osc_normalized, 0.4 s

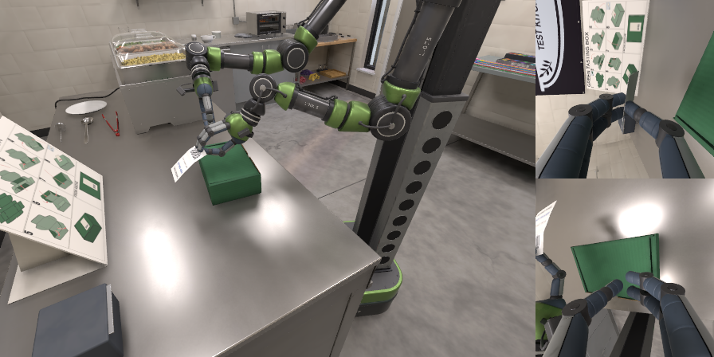R 630 16 171, -8 40 -91, 19 -89 -41, 4, tips 0 -11 146, 12 10 146, -12 10 146. L 635 199 181, 89 34 -30, -28 -10 -95, 0, tips 0 7 145, 12 -6 146, -12 -7 147. Base. Camera 515 831 537, -7 -80 -60, -99 10 -1

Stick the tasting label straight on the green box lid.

[0.000, -0.002, 0.000, 0.000, 0.000, 0.000, 0.93, 0.000, 0.000, 0.000, 0.000, 0.000, 0.000, 0.000, 0.000, 0.000, -0.288, -0.496, -0.064, -0.001, -0.004, -0.081, 1.00, 0.000, 0.000, 0.000, 0.000, 0.000, 0.000, 0.000, 0.000, 0.000, 0.000, 0.000, 0.000]
